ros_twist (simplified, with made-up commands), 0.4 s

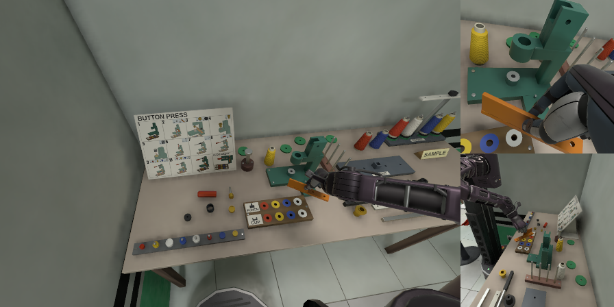R 424 -319 161, 14 28 -95, 78 -62 -7, 0, tips 13 32 104, 14 46 105, 6 37 56, -8 35 50, -18 34 45. Base. Camera 128 -15 700, 66 -9 -74, -14 -99 0

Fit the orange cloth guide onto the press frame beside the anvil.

twist: {linear: {x: 0.005, y: -0.054, z: -0.028}, angular: {x: -0.03, y: -0.03, z: -0.69}}
gripper: {position: 0.001}
thumb: {thumb_x: 0.000, thumb_y: 0.000, thumb_z: 0.000}
index: {index_x: 0.000, index_y: 0.000, index_z: 0.000}
middle: {middle_x: 0.000, middle_y: 0.000, middle_z: 0.000}
ring: {ring_x: 0.000, ring_y: 0.000, ring_z: 0.000}
little: {little_x: 0.000, little_y: 0.000, little_z: 0.000}
cmd_vel: {linear: {x: 0.000, y: 0.000}, angular: {z: 0.000}}
